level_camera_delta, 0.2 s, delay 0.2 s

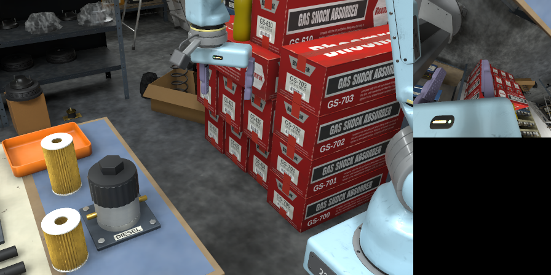R 2 327 720, 0 100 0, -95 0 31, 72. Base. Camera 524, 0 52 85, 100 0 0

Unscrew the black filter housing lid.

R450501450500578500500 B500500500
